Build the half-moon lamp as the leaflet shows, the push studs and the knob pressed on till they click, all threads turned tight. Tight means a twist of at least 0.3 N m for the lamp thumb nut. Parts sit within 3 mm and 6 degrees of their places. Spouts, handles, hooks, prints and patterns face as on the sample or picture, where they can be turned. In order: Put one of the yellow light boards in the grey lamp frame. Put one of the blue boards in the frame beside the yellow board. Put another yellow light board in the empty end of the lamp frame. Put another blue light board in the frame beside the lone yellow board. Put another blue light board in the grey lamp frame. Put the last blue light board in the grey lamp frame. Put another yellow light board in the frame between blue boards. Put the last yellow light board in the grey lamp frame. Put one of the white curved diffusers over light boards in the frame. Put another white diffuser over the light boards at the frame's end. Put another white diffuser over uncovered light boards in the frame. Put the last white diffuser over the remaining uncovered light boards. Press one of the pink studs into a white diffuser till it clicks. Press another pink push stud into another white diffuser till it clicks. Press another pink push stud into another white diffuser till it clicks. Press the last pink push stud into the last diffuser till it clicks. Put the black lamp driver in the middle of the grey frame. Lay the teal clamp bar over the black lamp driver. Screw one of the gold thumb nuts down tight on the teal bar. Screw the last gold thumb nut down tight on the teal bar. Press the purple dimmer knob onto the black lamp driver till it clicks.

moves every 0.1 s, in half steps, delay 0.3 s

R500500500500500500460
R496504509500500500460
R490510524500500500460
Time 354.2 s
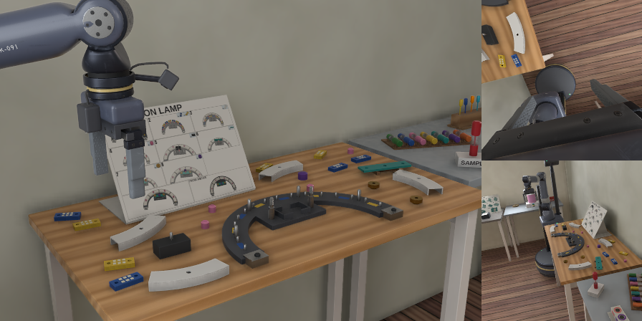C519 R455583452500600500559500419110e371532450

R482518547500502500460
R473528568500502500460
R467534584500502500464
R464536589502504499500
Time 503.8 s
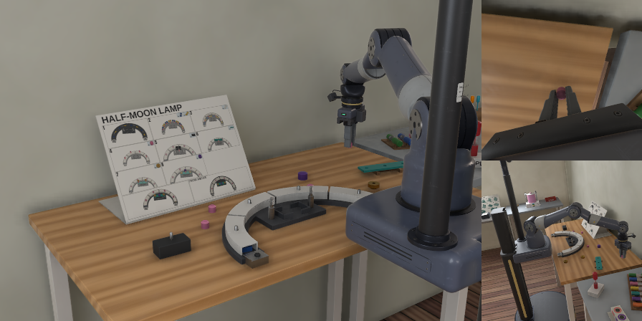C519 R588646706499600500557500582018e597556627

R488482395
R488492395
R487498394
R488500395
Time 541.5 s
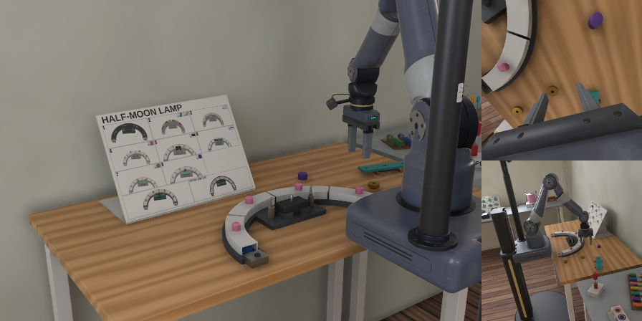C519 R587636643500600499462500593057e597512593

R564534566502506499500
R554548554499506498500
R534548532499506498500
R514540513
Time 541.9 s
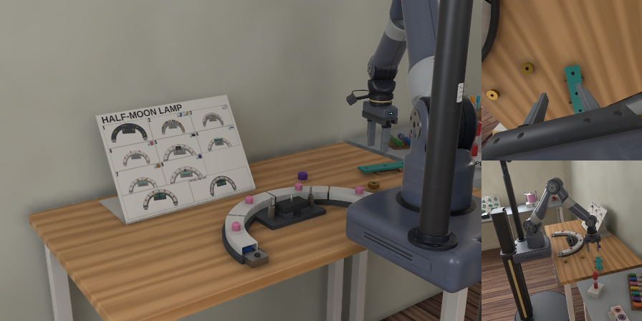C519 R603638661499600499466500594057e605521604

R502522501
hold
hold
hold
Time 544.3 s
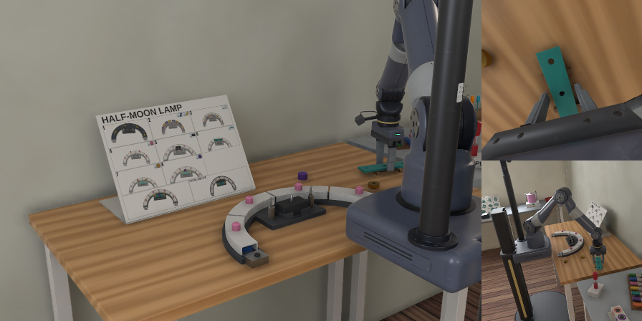C519 R609655668499600500471500596043e608532614

hold
R499498498500500500494
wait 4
R500482500
R499460498
R493434489500498500500
R482416478500494500500
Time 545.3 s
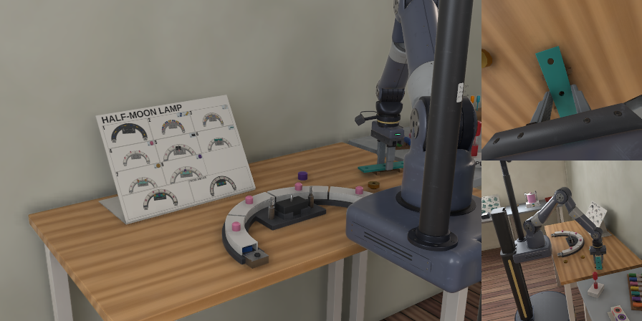C519 R609655668499600500471500596038e608531613

R459420457500492500500
R442440439500492500500
R430462428500494500500
R427480423499494502500
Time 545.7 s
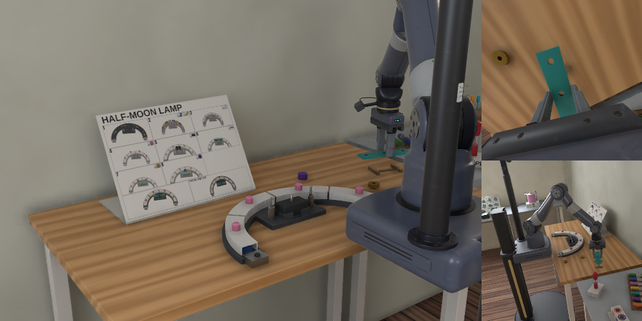C519 R606640665499600500468500595038e605520603

R424492419499492502500
R425498421500492500500
R424500419500492500500
R425498421498494501500
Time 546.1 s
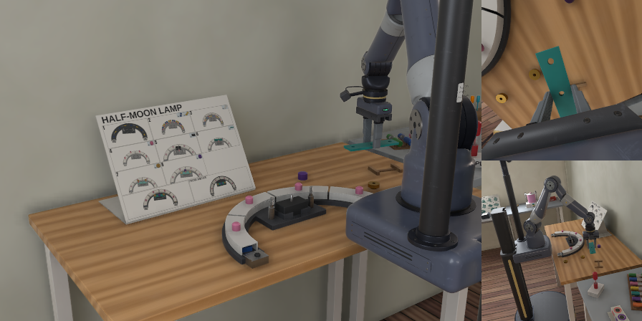C519 R590633649499600500463500593038e598511591

R425498421499494502500
R422498420501492502500
R425500421500492500500
R422500420498492501500
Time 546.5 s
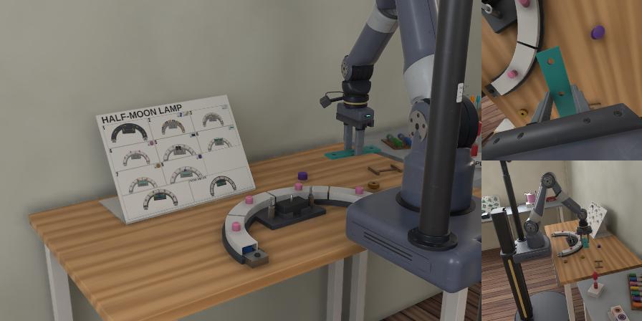C519 R573633631500600500458500591038e590507582

R422498420499492502500
R424498419499494502500
R425502421498494501500
R426504425500492500500
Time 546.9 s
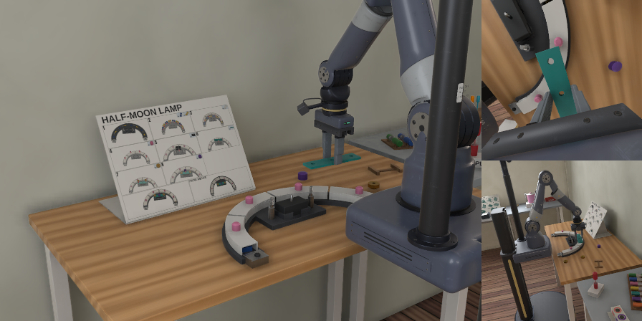C519 R556633614500600500453500588038e583504573

R427510429501492502500
R434518433499494502500
R454526453498496501500
R475526476
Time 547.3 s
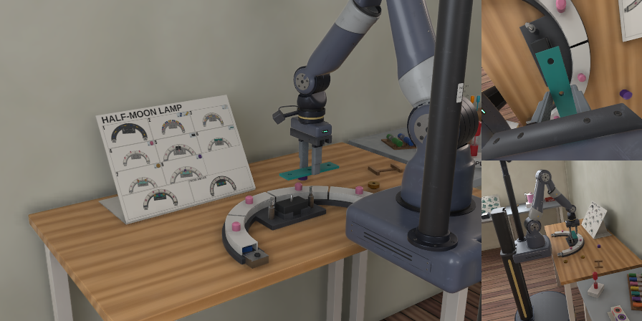C519 R540633596500600501448500585038e575505566

R489516491499498502500
hold
hold
R502500501
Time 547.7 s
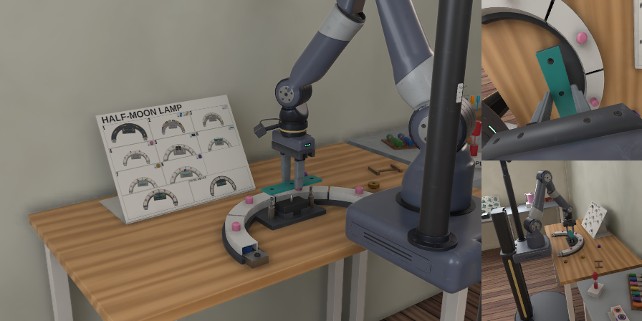C519 R531639587500600500446500584038e568507565

hold
R506502498
R507504496499502498500
R505506496
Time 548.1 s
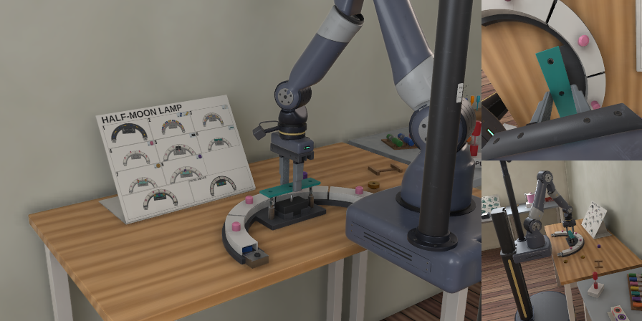C519 R531639587499600500445500584038e568507565

R502508499
R502508501
R502508501
R502508499
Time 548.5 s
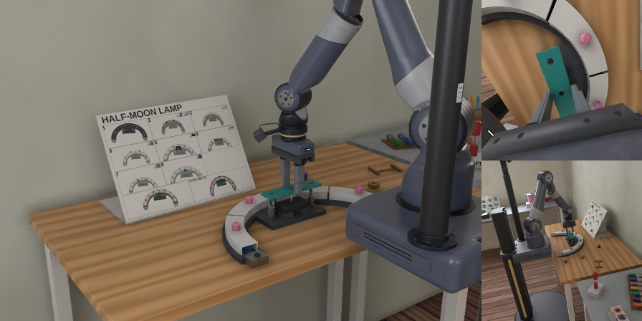C519 R531641586500600499446501584038e566508566

R502510499
R502510499
R502508499
R502508499
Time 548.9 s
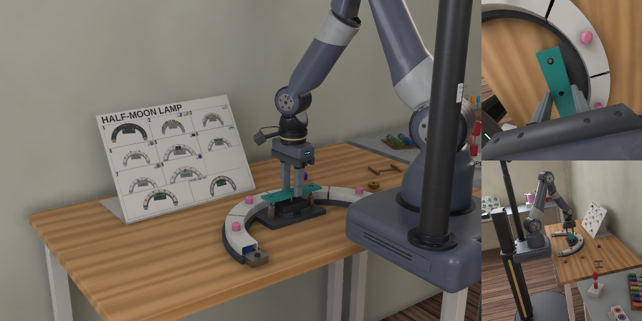C519 R532643586500600499446500584038e565509567

R502508499
R502508499
R502508499
R502508499
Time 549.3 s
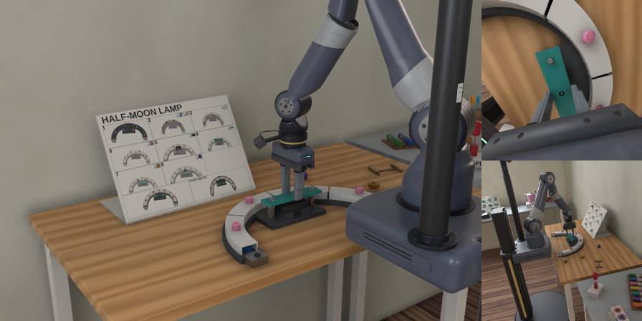C519 R532645586500600499446500584038e563510568

R502508501
hold
hold
R502500499
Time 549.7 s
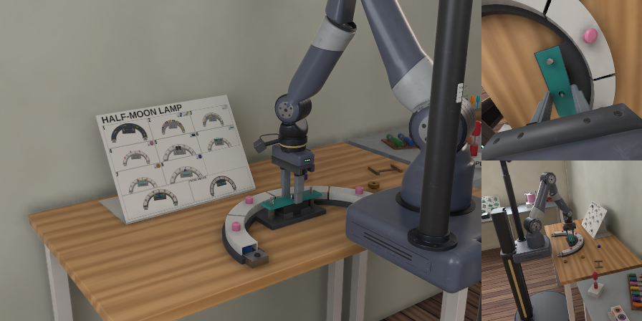C519 R532647586500600499446501584038e562512569

hold
R502500499500500500510
hold
hold
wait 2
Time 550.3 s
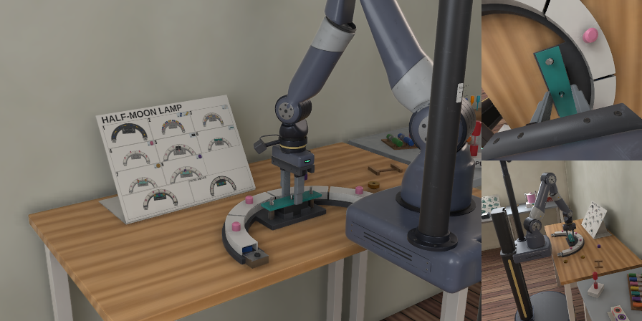C519 R532647586500600499446500584047e562512569

hold
hold
hold
R502500501
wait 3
R504484501
R509468502500500500527
R531456506
R556452514
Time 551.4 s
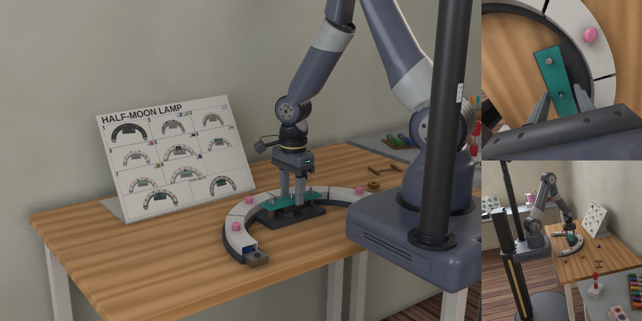C519 R532647587500600499446501584048e563511569

R581462522
R594478524
R598490525
R602496526
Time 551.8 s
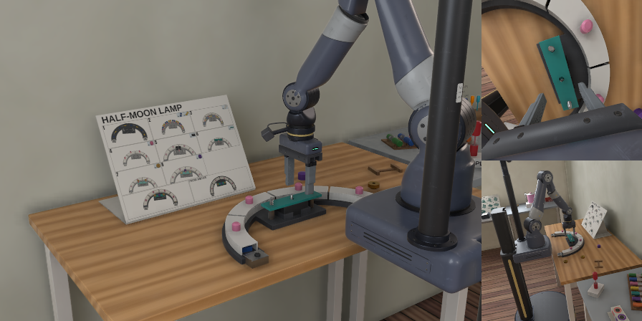C519 R540638589500600499446500584075e575504566

R602500526
R601500526
R601500526
R603500528
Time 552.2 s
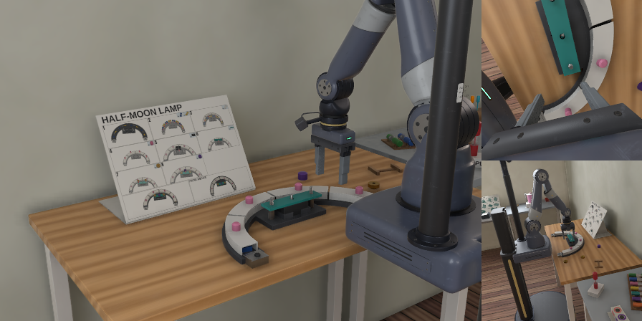C519 R562636595499600499446500584075e587501566

R603502528
R601504526
R600510524
R598522525
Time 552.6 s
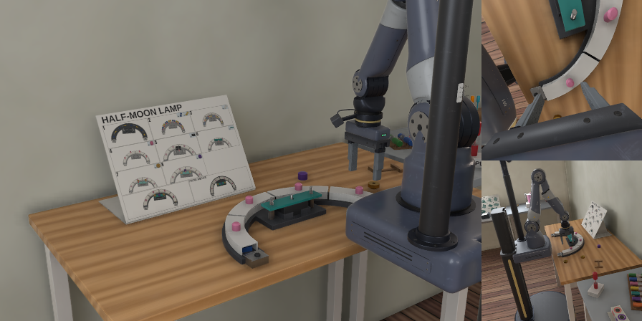C519 R584636601499600499446500584075e597501569

R583538523
R565552519
R539550512
R518538505
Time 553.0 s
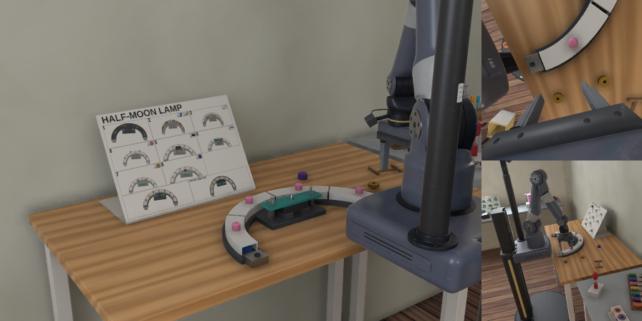C519 R605639606499600499446500584075e607503577

R504520501
hold
hold
hold
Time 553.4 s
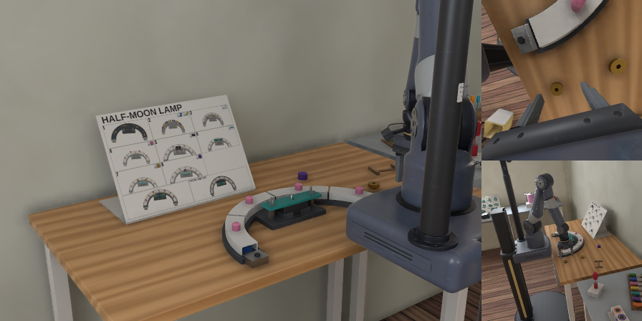C519 R612649608499600499446500584075e610509588

hold
hold
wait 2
R501506504
R504512507
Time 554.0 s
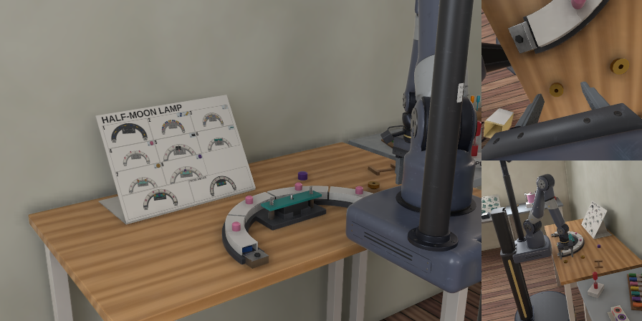C519 R612649608500600500446500584075e610509588

R504526505
R501536502
R500534500
R500522500
R500510500
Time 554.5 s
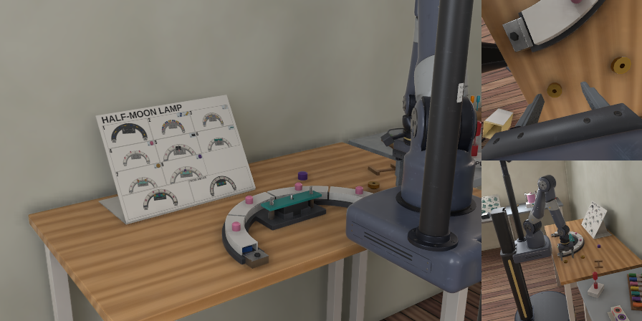C519 R613653609500600499446500584075e611513594

hold
hold
R500498500501498502460
R499498498501498502460
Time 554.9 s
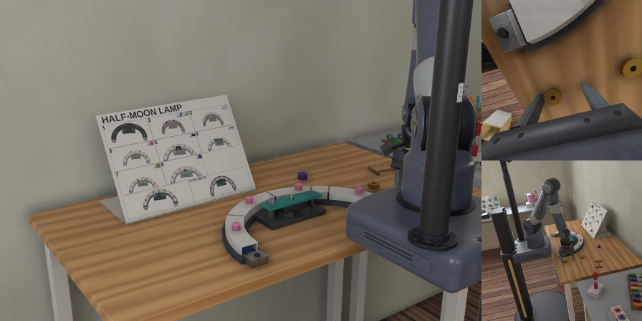C519 R613658610500600499446500584075e612516598

R501500498500500500460
R500500500500500500460
hold
hold
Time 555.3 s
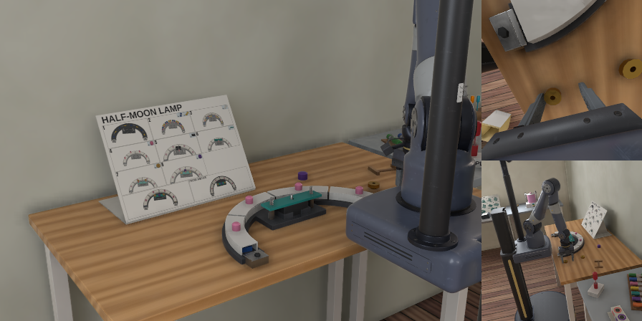C519 R612657609499600500445500584058e612515598

hold
hold
hold
R501498498500500500493
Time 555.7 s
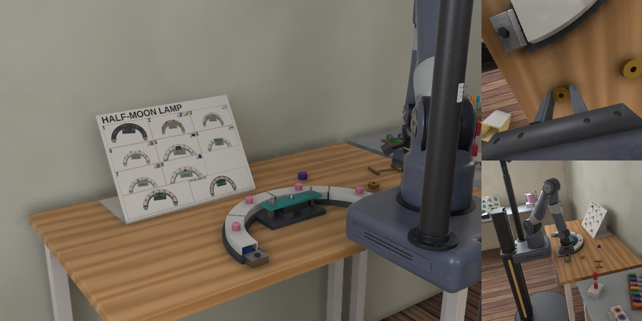C519 R612658610499600500445500584029e612516598

hold
R500500500
R500500500
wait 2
R500482500
